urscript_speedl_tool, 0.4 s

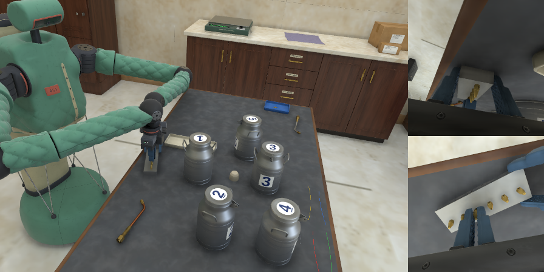R -158 721 955, 0 100 0, 19 0 98, 7. L -168 744 1038, 4 79 -61, 100 0 7, 50. Base. Camera 1563, 4 54 84, 100 -7 0

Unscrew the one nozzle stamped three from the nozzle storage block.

speedl(in_tool([0.000, 0.000, -0.008, 0.00, 0.00, 0.00]), a=5) # right
rq_move(255) # right
speedl(in_tool([0.000, 0.000, 0.001, 0.00, 0.00, -0.01]), a=5) # left
rq_move(92) # left
set_base([0.000, 0.000, 0.000])
